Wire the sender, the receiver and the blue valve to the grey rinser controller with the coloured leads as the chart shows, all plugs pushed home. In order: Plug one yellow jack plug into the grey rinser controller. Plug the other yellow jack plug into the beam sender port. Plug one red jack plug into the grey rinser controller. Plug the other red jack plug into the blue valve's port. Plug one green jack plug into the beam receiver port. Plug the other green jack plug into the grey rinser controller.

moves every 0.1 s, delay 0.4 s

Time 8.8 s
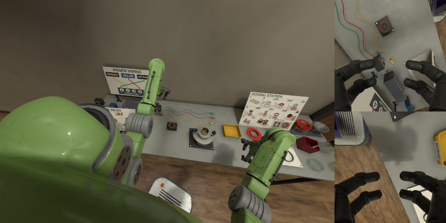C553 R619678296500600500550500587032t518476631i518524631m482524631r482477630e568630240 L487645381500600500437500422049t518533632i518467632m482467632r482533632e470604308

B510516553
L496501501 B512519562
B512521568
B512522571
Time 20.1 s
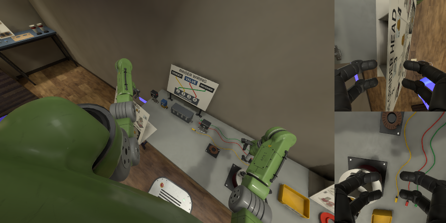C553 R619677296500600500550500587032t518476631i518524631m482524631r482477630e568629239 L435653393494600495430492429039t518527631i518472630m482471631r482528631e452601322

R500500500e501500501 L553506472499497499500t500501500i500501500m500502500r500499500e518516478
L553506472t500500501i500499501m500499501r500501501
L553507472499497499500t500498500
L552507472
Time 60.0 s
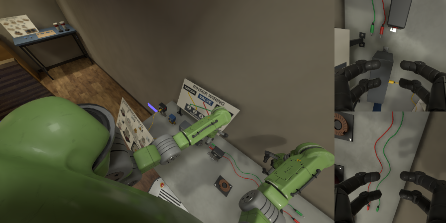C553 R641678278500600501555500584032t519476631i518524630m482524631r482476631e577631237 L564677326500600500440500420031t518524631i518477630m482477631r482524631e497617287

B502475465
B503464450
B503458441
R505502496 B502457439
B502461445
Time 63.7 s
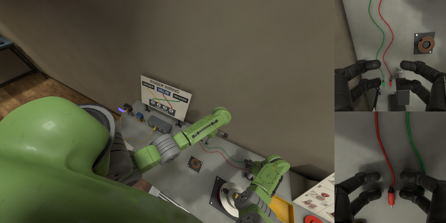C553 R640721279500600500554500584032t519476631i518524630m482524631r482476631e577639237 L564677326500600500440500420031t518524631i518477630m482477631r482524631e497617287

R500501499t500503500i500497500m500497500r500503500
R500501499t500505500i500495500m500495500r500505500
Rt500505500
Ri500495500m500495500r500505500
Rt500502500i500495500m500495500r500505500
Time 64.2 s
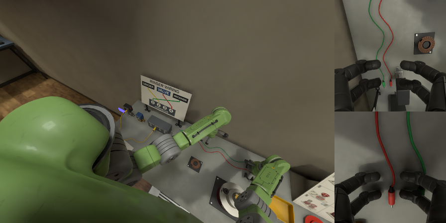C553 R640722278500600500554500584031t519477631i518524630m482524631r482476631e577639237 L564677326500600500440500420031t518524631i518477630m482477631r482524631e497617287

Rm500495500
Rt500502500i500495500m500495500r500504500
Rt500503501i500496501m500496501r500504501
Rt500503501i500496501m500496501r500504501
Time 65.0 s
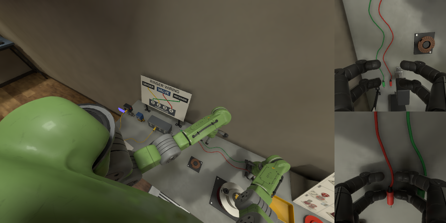C553 R640722278500600500554500584014t519484630i518514630m482513630r482486630e577639237 L564677326500600500440500420031t518524631i518477630m482477631r482524631e497617288

Rt500504500i500495500
Rt500504500i500495500
Rt500504500i500495500
Rt500500499i500498499m500499499r500501499
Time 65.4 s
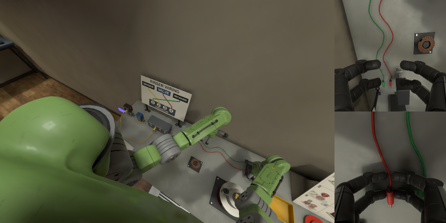C553 R640722278500600500554499584004t519489630i518509631m482513631r482486631e577639237 L564677326500600500440500420031t518524631i518477630m482477631r482524631e497617288

Rt500504497i500493496m500493497r500507497
Rt500507495i500488492m500488494r500512494
R498501499t500510494i500485490m500485492r500515492
R498498499
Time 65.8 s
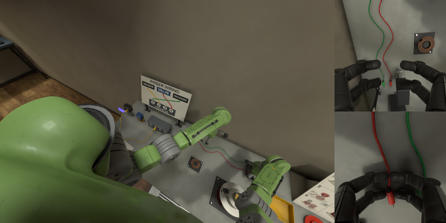C553 R640722279500600501554499584000t519491631i518507632m482513631r482485631e578639237 L564677326500600500440500420031t518524631i518477630m482477631r482524631e497617288

R498487499
R499473499
R502466494i500485491 L498499499
R506465487499501500500 L498499498
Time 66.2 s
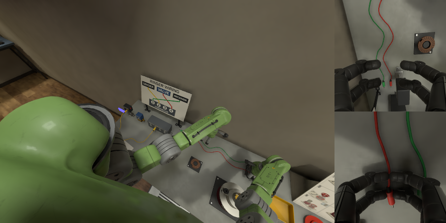C553 R640722278500600500554500584000t519492630i518506630m482511630r482487630e577639237 L564677326500600500440500420031t518524631i518477630m482477631r482524631e497617287

R512470478 L498500497500501500500
R516477472500502501500t500509494 L498500496
R518482468500503501500 L498500496500501500500
R519484467499503500500 L498499496
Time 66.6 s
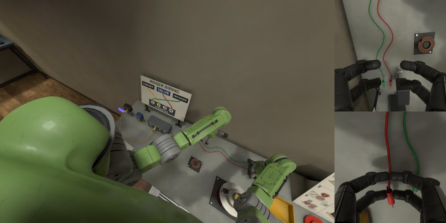C553 R640713277501600500554499584000t519492630i518505630m482510630r482487630e575639235 L564677326500600500440500420031t518524631i518477630m482477631r482524631e497617287

R519485467499503500500 L497500495500501500500
R519484467499503500500 L496500495
R518484467500503500500 L497500496500501500500
R517485467500503500500 L497500496
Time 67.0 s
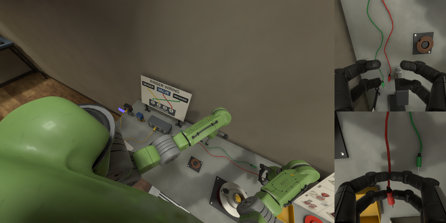C553 R647702266500600501556499583000t519492630i518505630m482510630r482487630e577638232 L564677324500600500439500421031t518524631i518477630m482477631r482524631e496617287

R515488471499503500500 L497500496500501500500
R511490478
R506493488 L499499499
hold
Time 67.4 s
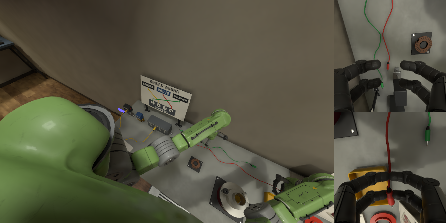C553 R655695251500600501560500580000t519492630i518505630m482510630r482487630e581636228 L563677323500600500438500422031t518524631i518477630m482477631r482524631e495618286

hold
hold
hold
hold
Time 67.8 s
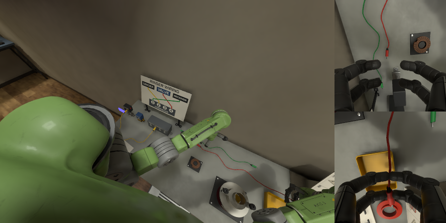C553 R660692242500600500562500578000t519492630i518505630m482510630r482487630e585634225 L563677322499600500437500422031t518524631i518477630m482477631r482524631e494618286

hold
L498499499
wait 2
L500513500500501499500
L502528500
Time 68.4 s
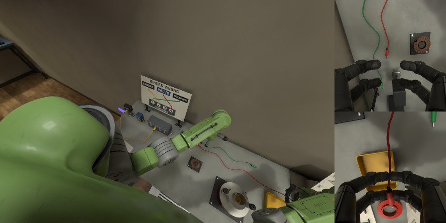C553 R660692242500600500562500578000t519492630i518505631m482510630r482487630e585634225 L563677322499600500437500422031t518524631i518477630m482477631r482524631e494618285

L503540501
L504548502500501500500
L504552502
L503552501501501498500
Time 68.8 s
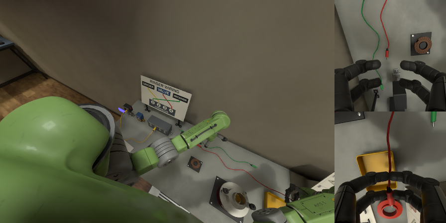C553 R660692242500600500562500578000t519492630i518505631m482510630r482487630e585634225 L563682322500600500437500423031t518524631i518477630m482477631r482524631e494619285

L501549500501501498500
L499544500
L499533500
L499523500
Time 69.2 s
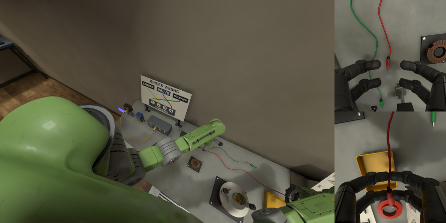C553 R660692242500600500562500578000t519492630i518505631m482510630r482487630e585634225 L565703322499600499436499423031t518524631i518477630m482477631r482524631e498624287

L499511499
hold
L498500499
hold
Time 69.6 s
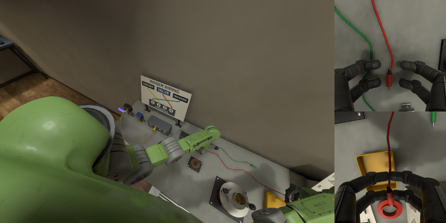C553 R660692242500600500562500578000t519492630i518505631m482510630r482487630e585634225 L566720323500600500435499424031t518524631i518477630m482477631r482524631e502628289

hold
L499501500
L499502500t500496500i500503500m500503500r500497500
Lt500494500i500505500m500505500r500495500
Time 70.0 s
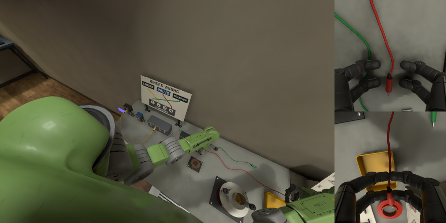C553 R660692242500600500562500578000t519492630i518505631m482510630r482487630e585634225 L566722323500600500435500424031t518524631i518477630m482477631r482524630e502628289

hold
Li500505500m500505500r500496500
Li500505501m500504501r500496501
Lt500499501m500504501r500496501
Lt500498501i500505501m500504501r500496501
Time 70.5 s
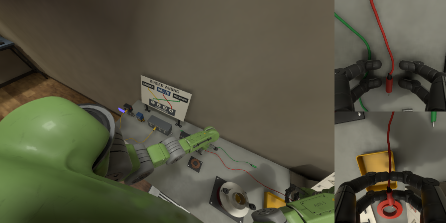C553 R660692242500600500562500578000t519492630i518505631m482510630r482487630e585634225 L566722323501600500435500424026t518520630i518479630m482479630r482522630e503628290

Lt500497500i500505500m500505500r500495500
L498502499t500496500i500505500m500505500r500495500
Lt500496500i500505500m500505500r500495500
Lt500496500i500505500m500499500r500501500
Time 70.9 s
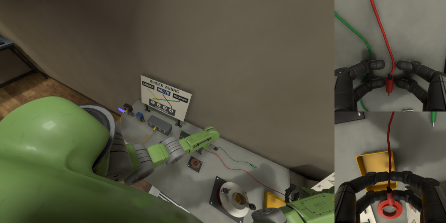C553 R660692242500600500562500578000t519492630i518505631m482510630r482487630e585634225 L566722323501600500435501424017t518517630i518484631m482484630r482517630e503628290

Lt500496500i500505500m500499500r500501500
Lt500496500i500505500
Lt500496500i500505500
Lt500496500i500505500
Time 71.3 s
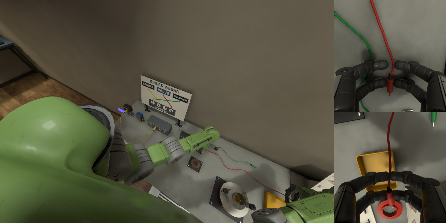C553 R660692242500600500562500578000t519492630i518505631m482510630r482487630e585634225 L566722323501600500435501424008t518513631i518490631m482488631r482513631e503628290

Lt500501500i500505500
Lt500498498i500504497m500504498r500496498
Lt500494496i500509494m500510495r500491496
Lt500490494i500514490m500514492r500486492
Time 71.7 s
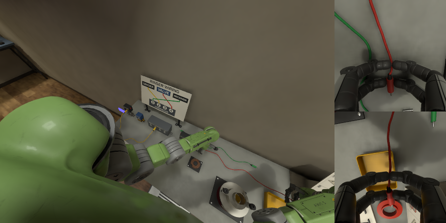C553 R660692242500600500562500578000t519492630i518505631m482510630r482487630e585634225 L566722323501600500435501424000t518510631i518494631m482487631r482514630e503628290

Lt500490494m500514492r500486492
L497499499
R499497500 L498486499r500487493
R499496500 L499470499
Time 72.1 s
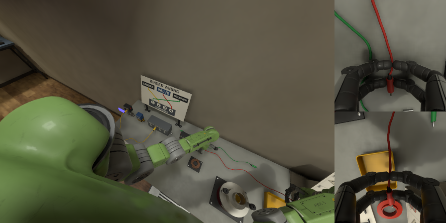C553 R660692242500600500562500578000t519492630i518505631m482510630r482487630e585634225 L566722323501600500435501424000t518510630i518495630m482488630r482513630e503628290

R498493499500500499500 L498455500
R496489498500499498500 L495447499501500502500
R492482497498496496500 L492444498502500504500
R488475496496493494500e493502500 L488444497504501506500e496487494
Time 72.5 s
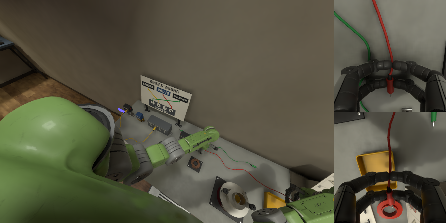C553 R660691242500600500562500578000t519492630i518505631m482510630r482487630e585634225 L566720323501600500435500424000t518510631i518495630m482489629r482512629e501628289

R484467495495491492500e493503500 L484445496506501509500e497486492
R481462495494489490500 L480446495507500511500
R480461494493488488500 L479448495508500511500i500515490
R480462493494488489500 L479452495507500511500
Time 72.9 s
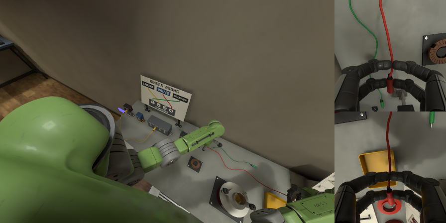C553 R659687241503600498560499580000t519492630i518505631m482510630r482487630e582634225 L564698322499600502435501424000t518510631i518495630m482489629r482512629e496624286

R484468494495490492500 L482460497506500509500
R489478496497493494500 L487471498505500507500
R494489499498496497500 L494485499
L498495499
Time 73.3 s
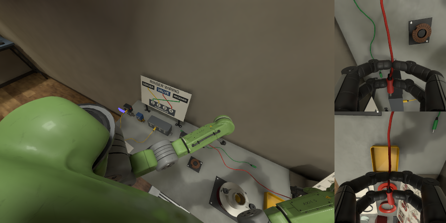C553 R652672239519598491546499589000t519492630i518505631m482510630r482487630e571637224 L556675321487598513435501424000t518510630i518495631m482489629r482512629e494618282

R500499500
hold
hold
hold
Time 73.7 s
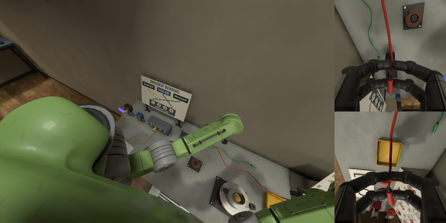C553 R648662238529595489536499593000t519492630i518505631m482510630r482487630e565637223 L551663321478595521434501425000t518510630i518495631m482489629r482512629e494612280

hold
hold
hold
B500501501
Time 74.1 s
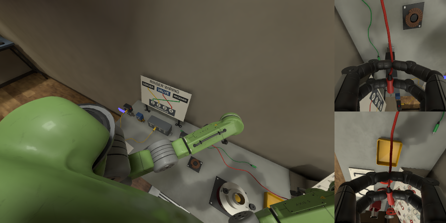C553 R648662237529595489536500593000t519492630i518505631m482510630r482487630e564637223 L551662320477595520434500425000t518510630i518495631m482489629r482512629e493611280

B497507511
B492518528
B487527541
B486529544
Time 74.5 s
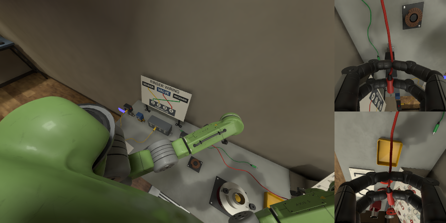C553 R648662237529595489536500593000t519492630i518505631m482510630r482487630e565637223 L551662320477595520434500425000t518510630i518495631m482489629r482512629e494611280

B490523535
B495512518
hold
hold
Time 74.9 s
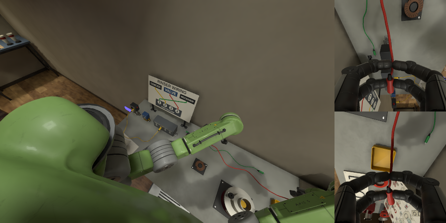C553 R646663238528595489536500593000t519492630i518505631m482510630r482487630e560637224 L549663321476595520434500424000t518510630i518495631m482489629r482512629e489612281

hold
hold
hold
hold
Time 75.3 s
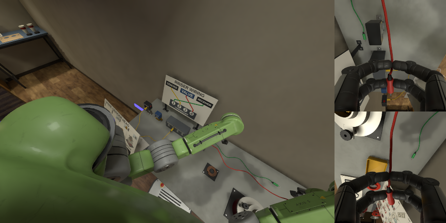C553 R651660237530595488536500593000t519492630i518505631m482510630r482487630e570637221 L553662320478596520434501425000t518510630i518495631m482489629r482512629e499611279

hold
hold
hold
L502500499
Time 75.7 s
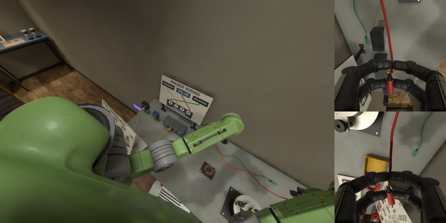C553 R647662238528595489536500593000t519492630i518505631m482510630r482487630e562637223 L550663321477595520434500424000t518510630i518495631m482489629r482512629e491611280

R500500499
R497498500
hold
hold
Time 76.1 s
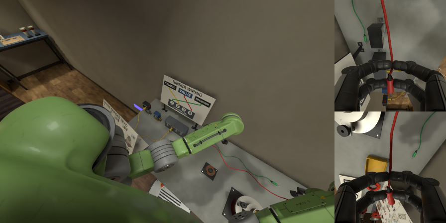C553 R649661237529595489536500593000t519493630i518505631m482510630r482487630e566637223 L551662320477595520434500425000t518510630i518495631m482489629r482512629e494611280

hold
hold
hold
hold
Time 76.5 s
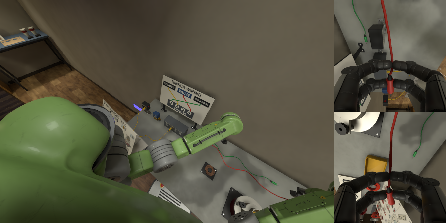C553 R648662238529595489536500593000t519493630i518505631m482510630r482487630e564637223 L550662321477595520434500424000t518510630i518495631m482489629r482512629e493612280

R487502506501497501500 L491502503499503499500
R474505514501494503500 L482504508498507497500
R462507521501492505500 L474506512496510496500
R456509526502491506500 L469508515495512496500
